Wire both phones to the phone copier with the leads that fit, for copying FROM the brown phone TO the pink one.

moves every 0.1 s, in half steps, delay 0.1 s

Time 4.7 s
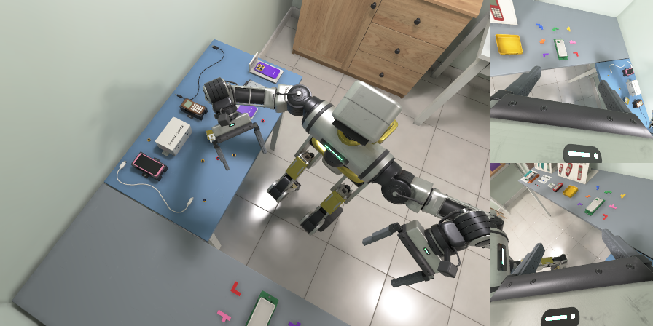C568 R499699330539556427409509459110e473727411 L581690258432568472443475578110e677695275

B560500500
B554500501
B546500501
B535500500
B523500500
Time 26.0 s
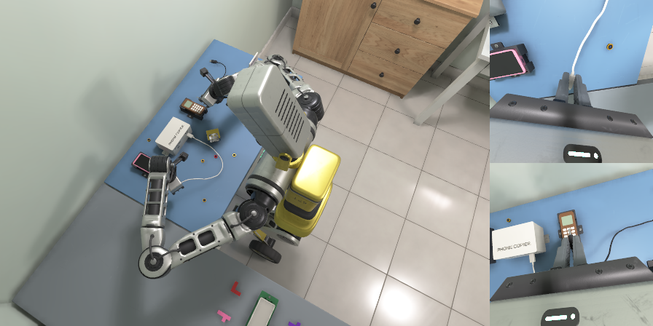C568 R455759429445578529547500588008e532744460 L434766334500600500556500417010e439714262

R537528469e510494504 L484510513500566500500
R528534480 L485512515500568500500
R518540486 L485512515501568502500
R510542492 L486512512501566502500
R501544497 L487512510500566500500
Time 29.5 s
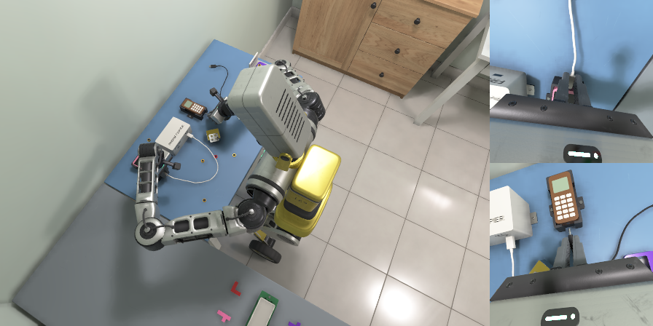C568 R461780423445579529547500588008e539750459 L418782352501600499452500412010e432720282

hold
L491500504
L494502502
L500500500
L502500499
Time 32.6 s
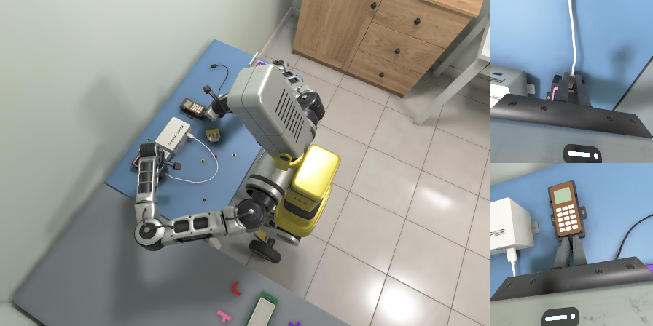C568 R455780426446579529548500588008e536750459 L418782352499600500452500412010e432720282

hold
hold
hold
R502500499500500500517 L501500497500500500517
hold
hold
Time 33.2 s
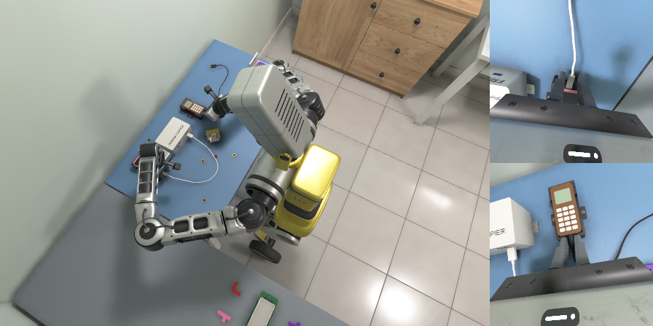C568 R455780426446579529548500588025e536750459 L418782352499600500452500412027e432720281

hold
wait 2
R504486498 L506486498
R509466496 L514468492
R517438495 L523446477
R523420499500498500503 L527432461499500498511
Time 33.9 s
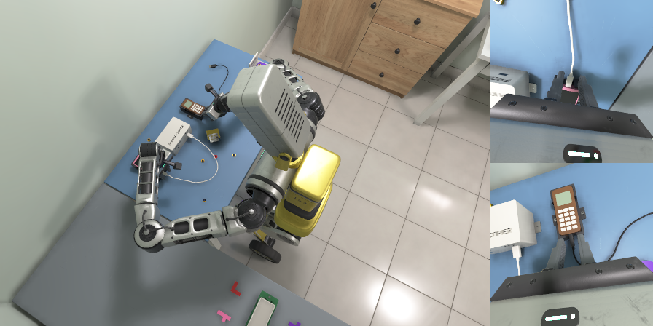C568 R457775425446579529548500588025e536749459 L420777351499600500452500412027e432719280

R523424525500492500500 L525428442
R522442558501482502500e568454532 L523434425500500500510e526472426
R517468582502476504500e602460531 L519442416
R513486594502472504504e610468519 L516446413
R509496598501472502500e602466511 L514450414
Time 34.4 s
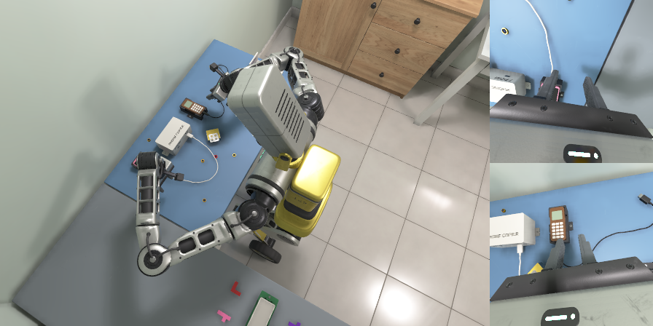C568 R463760438441578522535500594032e548739466 L427759332499600501452500412048e439712263

R509498600502472504503 L514452418
R511496599502472504500 L511464437
R511496599502474504500 L506476458
R509498600500474504500 L502490480
R511500599500472504500
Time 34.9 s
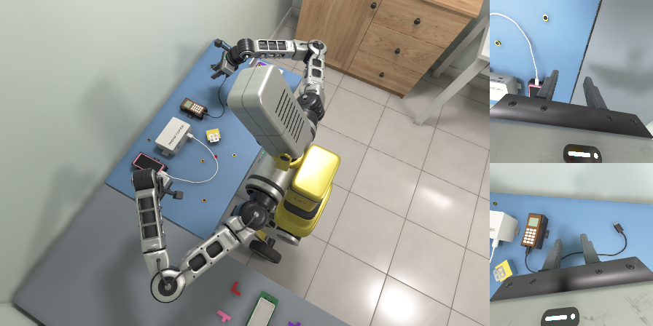C568 R465759466435576506510500600035e571731467 L429749315499600500452500412048e449712248

R511500599502470504500
R510502596502472504500
R505516589502474504500
R497536581502476504500
R488562559501486502500
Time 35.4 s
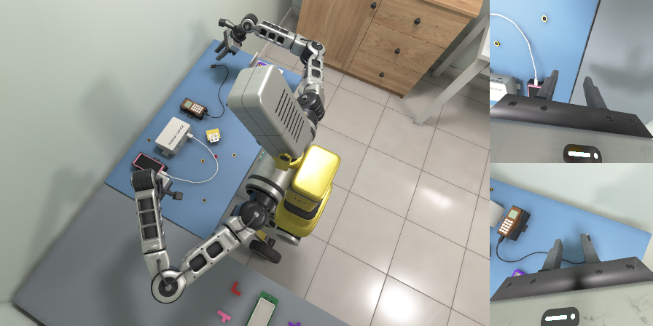C568 R467761492433573489484500599035e569732467 L429749315499600500452500412048e449712248

R480578536
R482568518
R489546509
R495520504
hold
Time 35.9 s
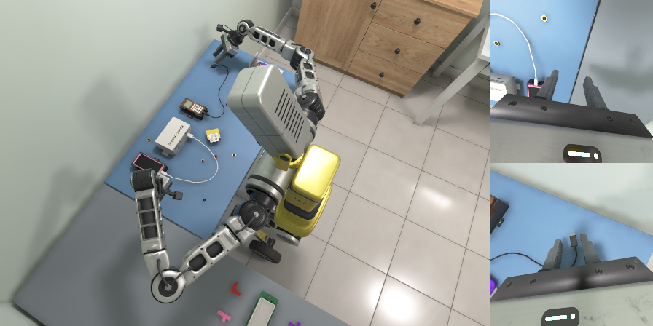C568 R463777499433573486480500598035e560739466 L429749315500600500452500412048e449712248

R500502500
hold
R500500500
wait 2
R500498500
hold
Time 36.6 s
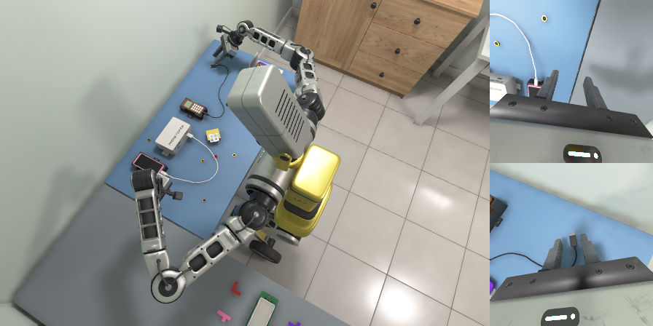C568 R463777499433573486480500598035e559739466 L429749315500600500452500412048e449712248

hold
hold
R496510500
R493520499
R488532496500498500500
R486536497
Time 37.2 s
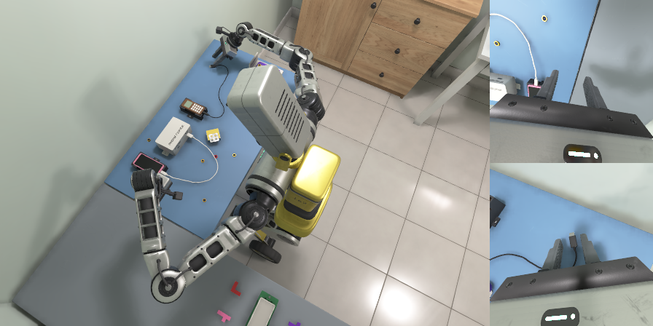C568 R462780499433573486480500598035e559740466 L429749315500600500452500412048e449712248

R490530496
R495520498
R497516499
R498514501
hold
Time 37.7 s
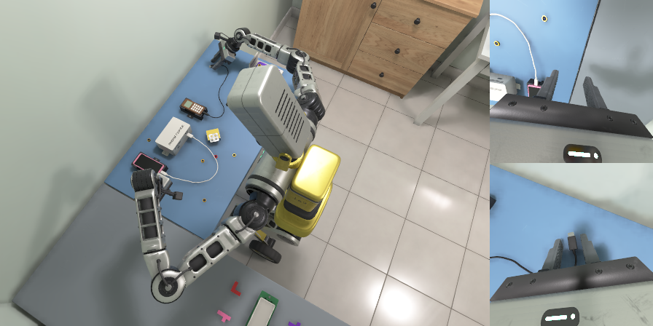C568 R460786498433573486479500598035e556743465 L429749315500600500452500412048e449712248

hold
R502500499500500500465
hold
hold
hold
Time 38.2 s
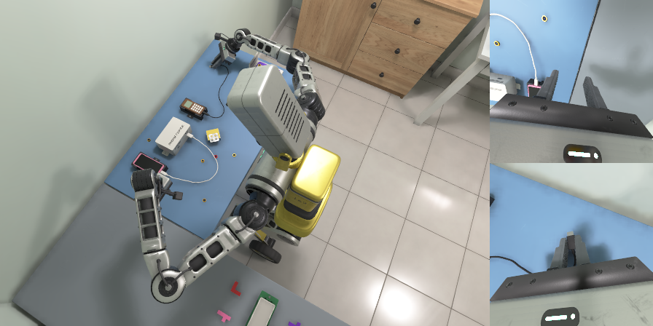C568 R460787498433573486479500598015e556743465 L429749315500600500452500412048e449712248

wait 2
R500482500
R500462500
R501434502
R499412498
R497398493
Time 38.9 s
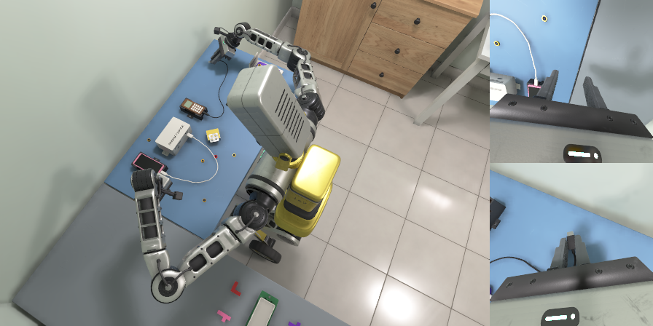C568 R460776499433573486479500598015e557741466 L429749315500600500452500412048e449712248

R498398484
R494410459499504498500
R491426437499510498500
R488444418500512500500
R486456408500514500500
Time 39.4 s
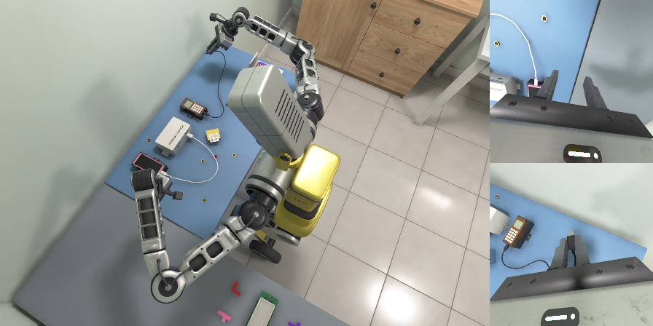C568 R458752488433573489484500599015e559732468 L429749315500600500452500412048e449712248

R486462404498514501500
R486462404498514501500
R486462404500514500500
R486464404500514500500
R486468404498514501500
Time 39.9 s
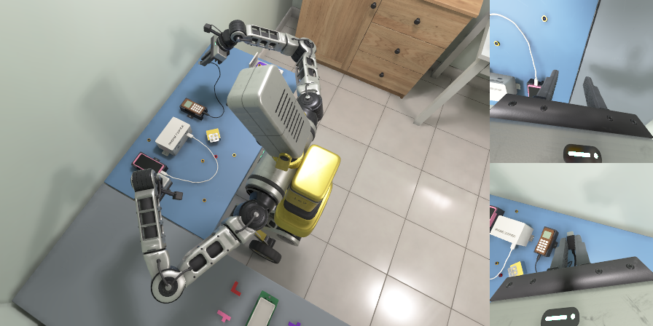C568 R455741461432573499498499600015e559730468 L429749315500600500452500412048e449712248

R485472402498514501500e447486498
R484478400499514498500
R484484398499516498500
R484494398498516501500
R484502398498516501500
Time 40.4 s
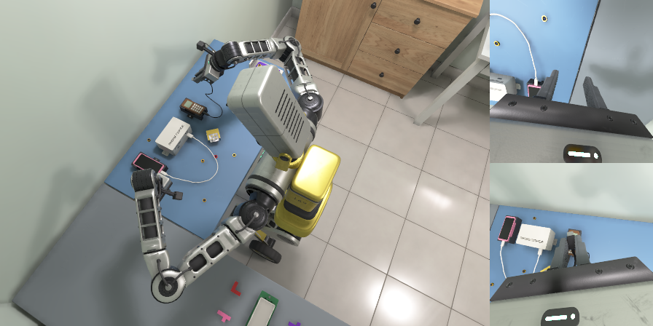C568 R451735434432573508512500599015e544727467 L429749315500600500452500412048e449713248

R484512400500518500500
R484522400500518500500
R486530404500516500500
R485538407499516498500e411496442
R485544407500518500500e420478443
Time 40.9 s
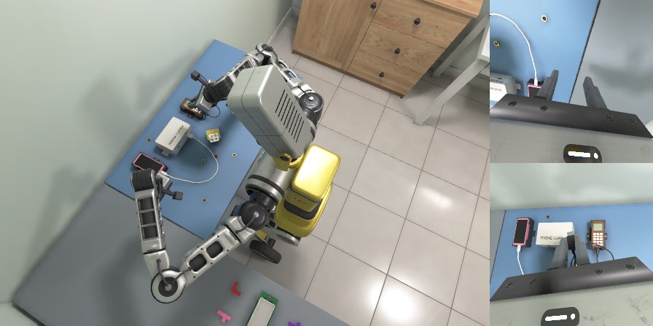C568 R447741407435573519528500596015e518726457 L429749315499600500452500412048e449713248

R486548408498518501500e427462439
R485552413498516501500e432462431
R485556417499516498500e435468421
R487556432500514500500e448480428
R488560451498512501500 Le499498503
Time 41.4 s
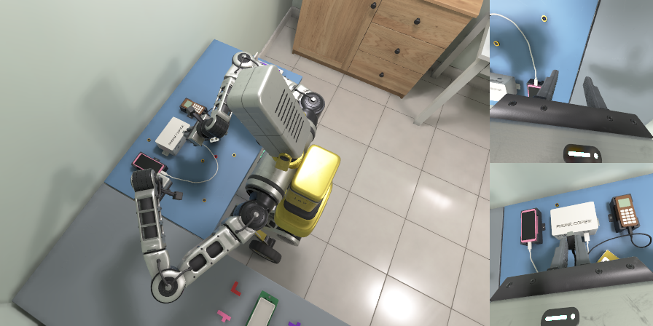C568 R443755383439573530543499590015e498718438 L429749315500600500452500412048e449713248

R488562470
R489564485
R490566496
R488562503
R490552506
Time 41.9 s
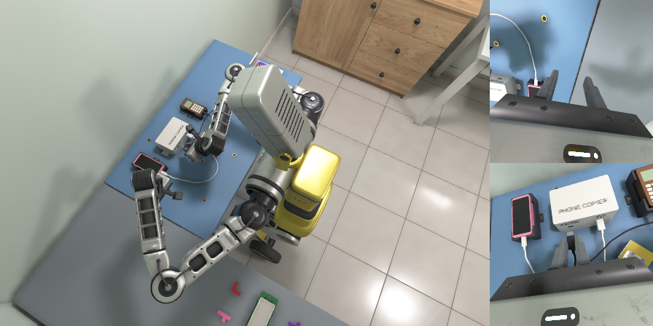C568 R440771378440573532547500588015e492723429 L429749315500600500452500412048e449712248

R488540507500500500500
R484524509
R484512509
R490504506
hold
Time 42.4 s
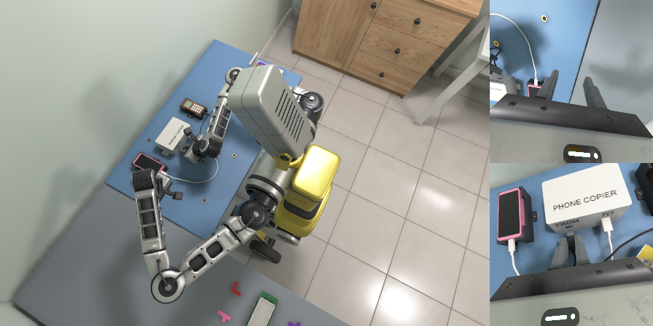C568 R436780380440573532547500588015e493728429 L429749315500600500452500412048e449712248

hold
hold
R496500502500502500500
R491500504
R491500504
R491500504
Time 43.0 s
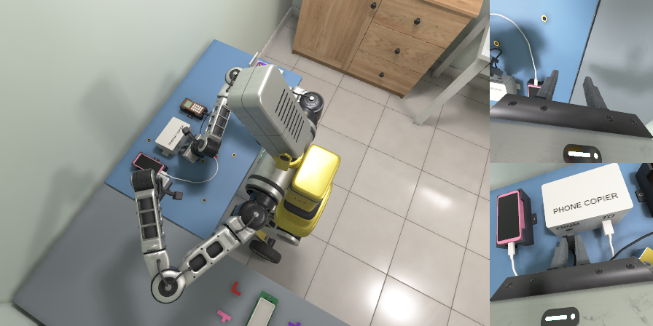C568 R434780380440573532547500588015e493729429 L429749315500600500452500412048e449712248

R491500504
R493500503
R496500502501500502500
hold
hold
